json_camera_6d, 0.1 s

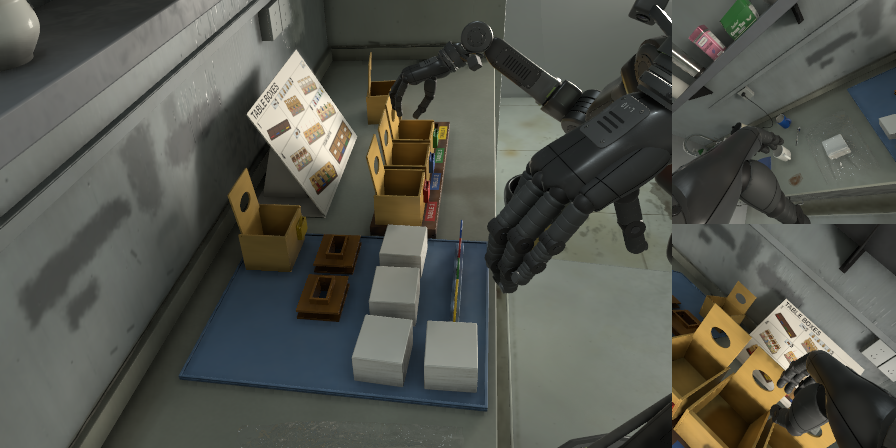R 170 -264 1445, -21 81 54, -98 -17 -14, 24, tips 15 28 124, 21 67 126, 5 66 126, -13 67 122, -28 69 109. L 192 22 510, 9 83 55, 99 -14 5, 96, tips 15 12 123, 21 -106 124, 4 -106 125, -13 -107 122, -28 -104 102. Base. Camera 793, -9 -83 -56
{"right": {"position": [0.170, -0.264, 1.445], "rotation": [0.020, 0.558, -0.830, -0.976, -0.167, -0.136], "gripper": 0.024, "thumb": [0.015, 0.028, 0.124], "index": [0.021, 0.067, 0.126], "middle": [0.005, 0.066, 0.126], "ring": [-0.013, 0.067, 0.122], "little": [-0.028, 0.069, 0.109]}, "left": {"position": [0.192, 0.022, 0.510], "rotation": [-0.122, -0.542, 0.831, 0.988, -0.144, 0.052], "gripper": 0.096, "thumb": [0.015, 0.012, 0.123], "index": [0.021, -0.106, 0.124], "middle": [0.004, -0.106, 0.125], "ring": [-0.013, -0.107, 0.122], "little": [-0.028, -0.104, 0.102]}, "base": [0.000, 0.000, 0.000]}

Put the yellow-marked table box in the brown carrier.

{"right": {"position": [0.134, -0.261, 1.403], "rotation": [0.021, 0.555, -0.831, -0.976, -0.170, -0.138], "gripper": 0.024, "thumb": [0.015, 0.027, 0.124], "index": [0.021, 0.067, 0.126], "middle": [0.005, 0.066, 0.126], "ring": [-0.013, 0.066, 0.122], "little": [-0.028, 0.068, 0.109]}, "left": {"position": [0.192, 0.022, 0.510], "rotation": [-0.122, -0.543, 0.831, 0.988, -0.145, 0.051], "gripper": 0.096, "thumb": [0.015, 0.012, 0.123], "index": [0.021, -0.106, 0.124], "middle": [0.004, -0.106, 0.125], "ring": [-0.013, -0.107, 0.122], "little": [-0.028, -0.104, 0.102]}, "base": [0.000, 0.000, 0.000]}
